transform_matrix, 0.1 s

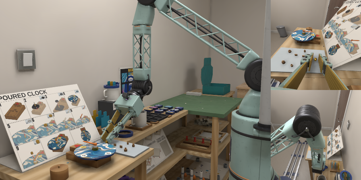R 614 361 836, 7 80 -60, 100 -9 -1, 25. Camera -109 1240 1212, 54 -83 -14, -84 -54 -1
matrix: 0.055 0.996 0.065 0.614 0.594 -0.085 0.800 0.361 0.803 -0.005 -0.596 0.836; gripper: 0.025

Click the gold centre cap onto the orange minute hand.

matrix: 0.055 0.996 0.066 0.614 0.595 -0.085 0.799 0.361 0.802 -0.005 -0.597 0.836; gripper: 0.000
